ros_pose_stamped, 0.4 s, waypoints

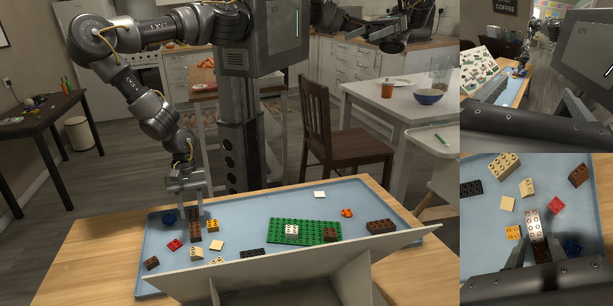R 184 -567 57, 23 -18 -96, -62 -79 0, 42. L 375 53 438, -51 -83 -22, -84 54 -6, 110. Camera 743 -934 568, -64 62 -46, 73 68 -10
right_pose: {position: {x: 0.1844, y: -0.5671, z: 0.0568}, orientation: {x: 0.935, y: -0.322, z: 0.140, w: 0.049}}
right_gripper: {position: 0.0415}
left_pose: {position: {x: 0.3750, y: 0.0534, z: 0.4384}, orientation: {x: 0.358, y: -0.693, z: 0.321, w: 0.537}}
left_gripper: {position: 0.1100}

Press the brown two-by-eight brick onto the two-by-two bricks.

right_pose: {position: {x: 0.1846, y: -0.5670, z: 0.0250}, orientation: {x: 0.935, y: -0.323, z: 0.140, w: 0.050}}
left_pose: {position: {x: 0.3755, y: 0.0526, z: 0.4381}, orientation: {x: 0.358, y: -0.693, z: 0.320, w: 0.537}}
